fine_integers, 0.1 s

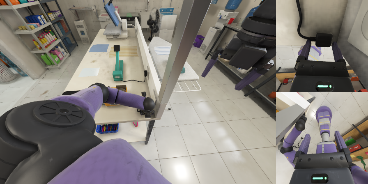R 366 2 1294, 0 0 -100, 0 -100 0, 68. L 337 191 916, 23 13 -96, 67 -74 6, 58. Camera 84 52 1453, 50 42 -76, 64 -77 0
36623,199,129443,31393,-4,-25,6800,33747,19066,91555,-28719,-11167,-4096,5800

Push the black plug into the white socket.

36666,193,129425,31405,-7,-13,6800,33792,19088,91555,-28687,-11152,-4200,1800
